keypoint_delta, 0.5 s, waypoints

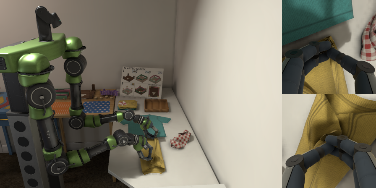R 47 874 1134, 49 87 2, -70 41 -58, 0, tips 0 0 139, 12 3 143, -12 6 144. L 87 884 1369, 49 87 3, 83 -47 -30, 0, tips 0 5 141, 12 -5 144, -12 -6 144. Base. Camera 914, 0 38 92, 100 0 0

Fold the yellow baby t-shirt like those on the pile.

R497502500496503500495503500t500513492i500487493m500484491 L495501499495503500495503501t500483490i500515492m500515492
